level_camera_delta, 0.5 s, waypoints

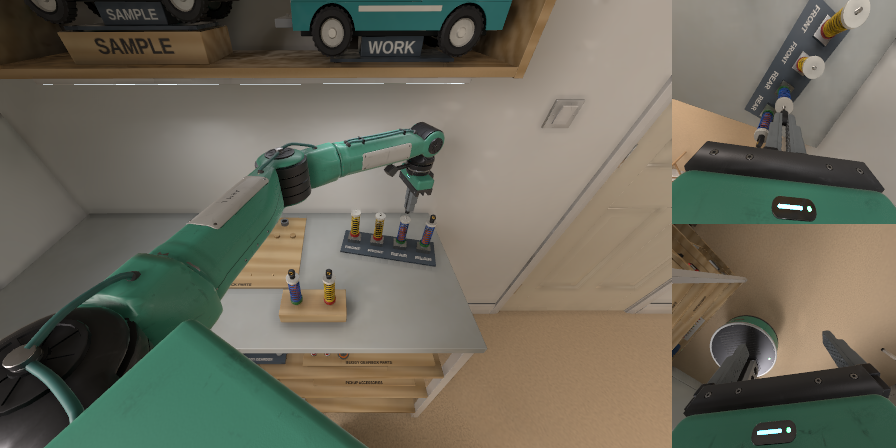R 550 514 6, 0 100 0, 86 0 -51, 110. L 224 472 616, 0 100 0, -22 0 98, 7. Base. Head 31 41. Camera 659, 0 66 75, 100 0 0

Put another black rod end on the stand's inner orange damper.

R500500500500500500500 L498502500500500500493 B500500500 E499500
